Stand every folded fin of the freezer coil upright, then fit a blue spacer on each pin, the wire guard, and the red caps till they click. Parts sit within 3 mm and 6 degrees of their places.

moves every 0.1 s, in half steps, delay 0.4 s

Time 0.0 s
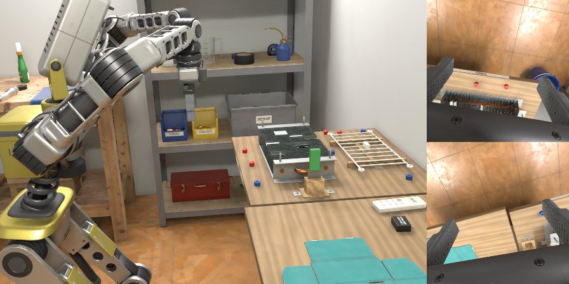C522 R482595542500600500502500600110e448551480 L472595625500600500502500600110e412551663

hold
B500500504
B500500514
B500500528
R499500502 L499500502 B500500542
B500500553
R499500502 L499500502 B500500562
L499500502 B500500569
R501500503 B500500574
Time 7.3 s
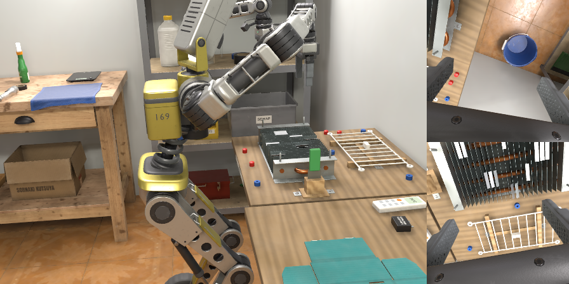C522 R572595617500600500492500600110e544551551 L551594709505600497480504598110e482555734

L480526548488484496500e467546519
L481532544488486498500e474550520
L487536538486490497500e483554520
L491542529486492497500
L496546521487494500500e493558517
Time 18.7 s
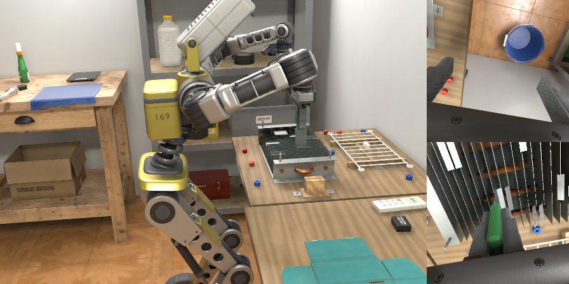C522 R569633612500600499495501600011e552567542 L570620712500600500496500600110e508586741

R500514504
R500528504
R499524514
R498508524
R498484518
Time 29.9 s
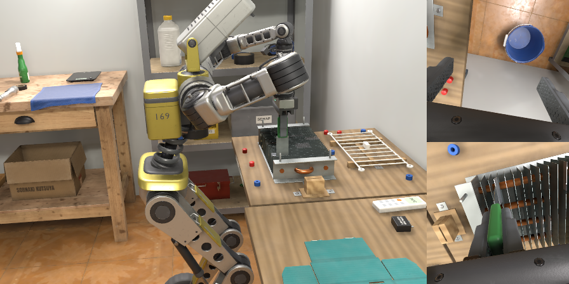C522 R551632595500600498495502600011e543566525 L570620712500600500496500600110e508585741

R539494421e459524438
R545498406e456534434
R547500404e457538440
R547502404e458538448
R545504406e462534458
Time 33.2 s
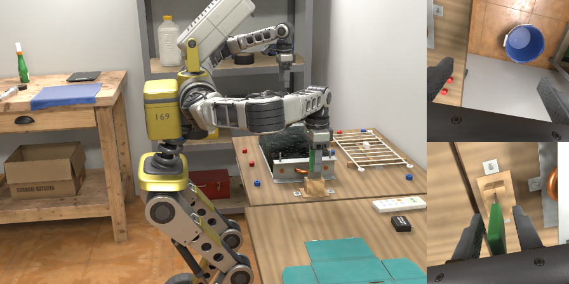C522 R569646558500600500495500600038e526585500 L570620712500600500496500600110e508586741

R508410503503496492500 L589542466498508478500
R524422506503494490500 L598546463498508474500
R545448510501494488500 L598544461499508472500
R571488512501494486500 L600544461499508472500
R591520516504492482500 L600544461499508472500e545512470
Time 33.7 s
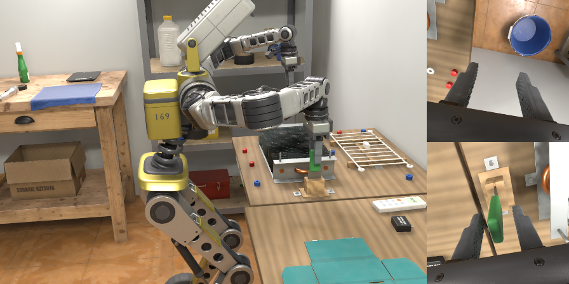C522 R570637558503600500494500600038e524581500 L579624709507600499499501600039e512586739

R599540519504492482500e540502528 L600544461496508474500
R601544519504492482500e543504532 L598542461496510474500
R601544519502492482500e545510534 L598544463499510472500
R601544519504492480500e545516536 L600542461499508472500
R601546519504492480500 L598542461497508472500
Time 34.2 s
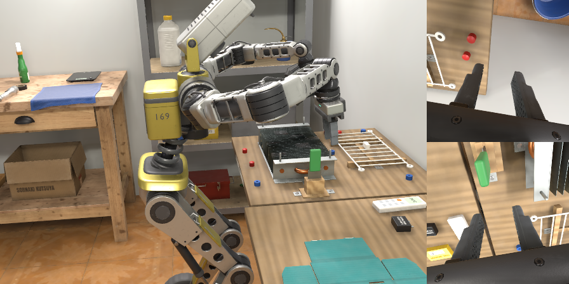C522 R584627561515599503488499599038e529578504 L605636699530595496507502600038e524590732

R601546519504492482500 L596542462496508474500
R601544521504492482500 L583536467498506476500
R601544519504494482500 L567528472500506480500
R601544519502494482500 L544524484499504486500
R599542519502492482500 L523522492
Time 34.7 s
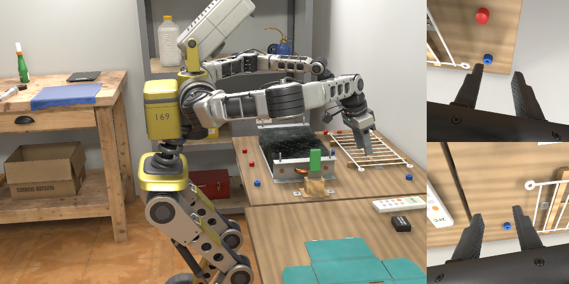C522 R611639566530595508480498598038e541581514 L631648688552585490516502599038e536598721

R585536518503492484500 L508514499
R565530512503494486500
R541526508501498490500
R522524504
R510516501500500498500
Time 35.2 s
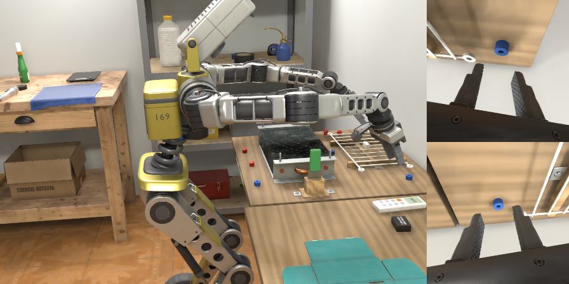C522 R638650571544589512473500596038e553590528 L646656682563577487520500598038e543606710

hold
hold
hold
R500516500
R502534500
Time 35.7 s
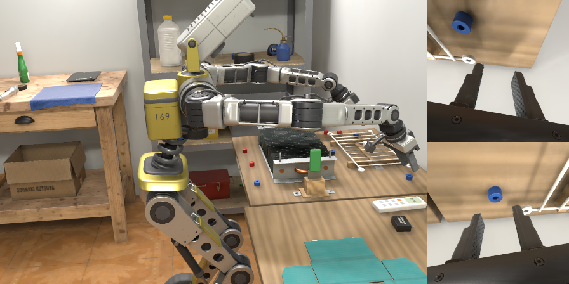C522 R648657573549586515471500596038e557597535 L647656682563577487520500598038e543606710

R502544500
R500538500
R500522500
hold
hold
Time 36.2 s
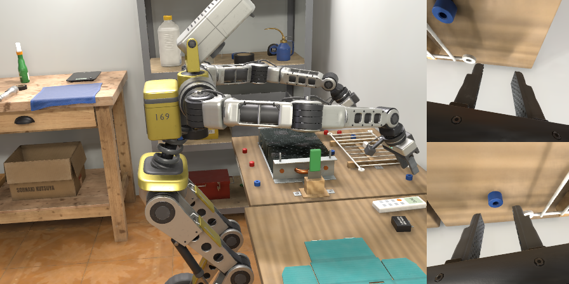C522 R649660574549586515471500596038e557599536 L647656682563577487520500598038e543606710

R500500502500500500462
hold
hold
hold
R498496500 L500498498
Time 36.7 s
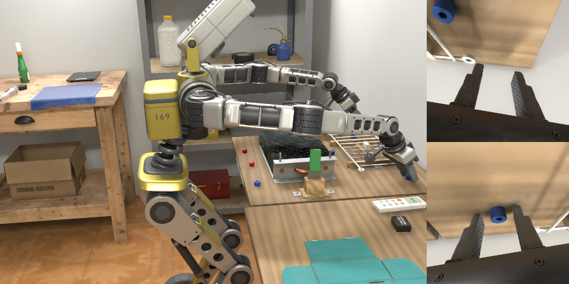C522 R649665573549586515471500596038e558601537 L647656682563577487520500598038e543606710

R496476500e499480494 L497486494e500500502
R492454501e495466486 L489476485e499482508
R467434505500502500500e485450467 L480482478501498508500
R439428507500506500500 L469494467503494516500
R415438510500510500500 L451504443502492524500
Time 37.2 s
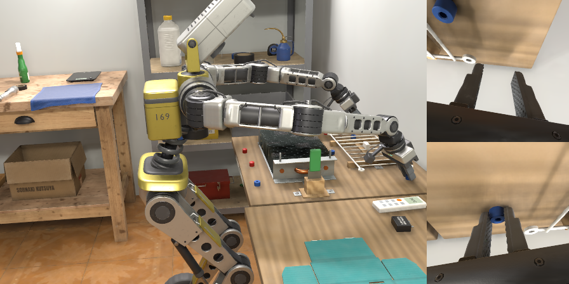C522 R648665574549586515471500596018e558601537 L647656682563577487520500598038e543606710

R400458513500514502500 L433506424503490532500
R394470515500514502500 L423506413503488536500
R392472514500512502500 L420506410503488536500e520480460
R392470516500512500500 L419508412503488534500e518482455
R392470516500514500500 L421506413503488534500e521484446
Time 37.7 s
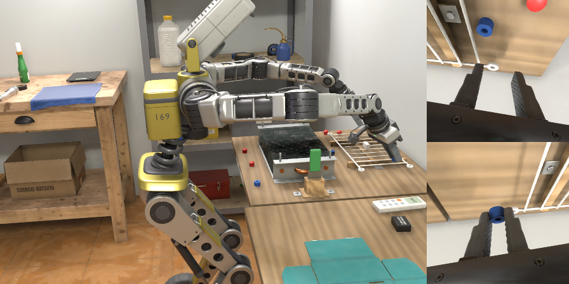C522 R634648576550585512476500597018e552588526 L638653672552585491515501599038e544602709

R392472514500514502500 L420506410503488536500
R396472515500512502500 L423502413503488536500
R413476512500510502500 L432502426501490530500
R435484510500508502500e490482495 L447506443502492524500
R463500505e496488500 L467510463501496516500
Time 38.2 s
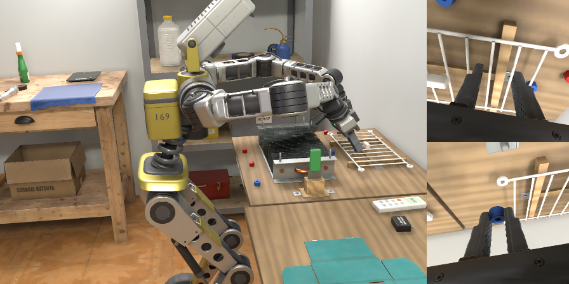C522 R605640580552585506488500599018e542580516 L616655648523597498503501600038e549597698

R486514503 L484514480499498508500
R498514502500500500500 L495512493
hold
hold
hold
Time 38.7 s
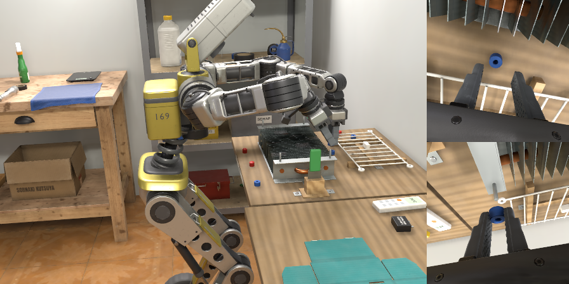C522 R588637582551586502495500600018e538575513 L602657632501600500496500600038e552597684

R500508500
R500516500 L500502500
R500526500 L500518500
R500532500 L502534500
R500536500 L502540500
R500532500 L500536500
